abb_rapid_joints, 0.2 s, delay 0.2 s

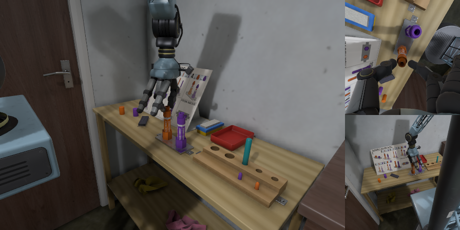R joints 27 28 41 122 -30 39 -162, 588 71 953, 0 0 -100, -96 -28 0, 28, tips 0 -27 176, 30 125 157, 0 25 178, -30 122 159. Torso joints 497. Camera 134 -455 1179, 63 69 -36, 74 -67 1
MoveAbsJ [26.8,28.1,41.4,122.4,-29.7,39.4,-161.5], vmax, fine, tool0;
g_MoveTo 28.5;
Set_thumb [0.0,-26.9,175.7];
Set_index [30.3,124.5,157.0];
Set_middle [0.0,24.9,178.1];
Set_ring [-30.3,122.0,159.4];
Set_torso [496.7];

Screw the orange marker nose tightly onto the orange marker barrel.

MoveAbsJ [25.3,27.5,39.4,122.4,-28.2,38.9,-155.0], vmax, fine, tool0;
g_MoveTo 16.5;
Set_thumb [0.0,-20.4,175.7];
Set_index [30.3,124.1,157.4];
Set_middle [0.0,17.4,178.1];
Set_ring [-30.3,125.3,156.2];
